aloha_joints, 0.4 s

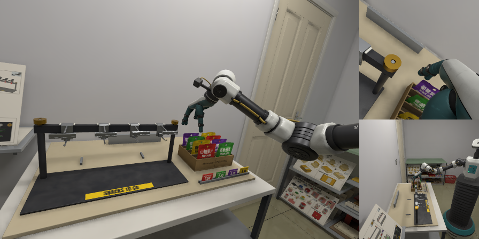R joints 27 54 94 33 -90 47, 487 -568 1047, 5 10 -99, 68 -73 -4, 96, tips 15 -12 123, 24 104 125, 6 106 125, -10 41 66, -22 39 60. Torso joints 370. Base. Camera 429 104 1230, 16 -96 -24, -97 -20 14
[0.467, 0.951, 1.637, 0.576, -1.575, 0.820, 1.00, 0.015, -0.012, 0.123, 0.024, 0.104, 0.125, 0.006, 0.106, 0.125, -0.010, 0.041, 0.066, -0.022, 0.039, 0.060, 0.370, 0.000, 0.000, 0.000]

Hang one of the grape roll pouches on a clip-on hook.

[0.359, 1.093, 1.507, 0.732, -1.312, 0.848, 0.61, 0.015, 0.013, 0.124, 0.024, 0.082, 0.125, 0.006, 0.085, 0.125, -0.010, 0.041, 0.066, -0.022, 0.039, 0.060, 0.370, 0.000, 0.000, 0.000]
